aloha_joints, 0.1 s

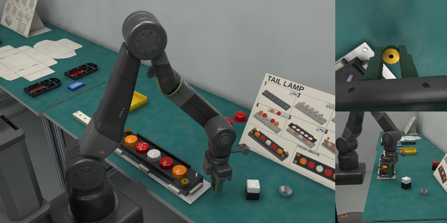R joints 32 35 104 0 41 -3, 367 -271 46, 0 0 -100, -49 -87 0, 23. Torso joints 410. Base. Camera -335 -735 902, 60 58 -55, 69 -73 -2
[0.563, 0.604, 1.816, 0.003, 0.723, -0.049, 0.21, 0.410, 0.000, 0.000, 0.000]

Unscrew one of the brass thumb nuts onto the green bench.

[0.564, 0.626, 1.820, 0.005, 0.698, 0.159, 0.00, 0.411, 0.000, 0.000, 0.000]
